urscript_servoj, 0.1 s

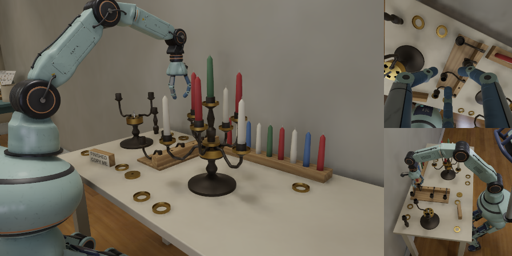R joints 14 29 71 3 70 98, 550 -137 964, -1 0 -100, -38 -92 0, 46, tips 0 -31 146, 27 15 147, -27 16 147. Torso joints 189. Base. Camera -556 -895 1172, 82 51 -26, 52 -85 -3
servoj([0.2454, 0.5090, 1.2312, 0.0452, 1.2280, 1.7080])
rq_move(173)
set_thumb([0.000, -0.031, 0.146])
set_index([0.027, 0.015, 0.147])
set_middle([-0.027, 0.016, 0.147])
set_torso([0.189])
set_base([0.000, 0.000, 0.0000])

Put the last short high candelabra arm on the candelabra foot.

servoj([0.2917, 0.5383, 1.2066, 0.0464, 1.2261, 1.9324])
rq_move(172)
set_base([0.000, 0.000, -0.0001])
